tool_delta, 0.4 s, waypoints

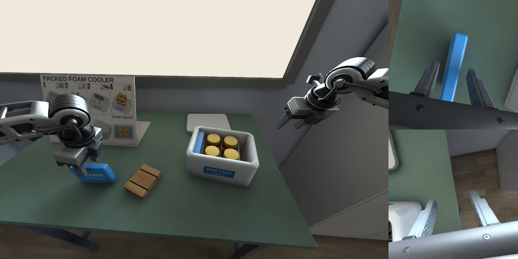R 340 287 369, 0 93 36, 100 0 -1, 54. L -335 349 243, -32 95 1, 2 0 100, 46. Base. Camera 439, 0 64 77, 100 0 0

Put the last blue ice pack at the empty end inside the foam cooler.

R500500500 L500500500500500500454 B500500500
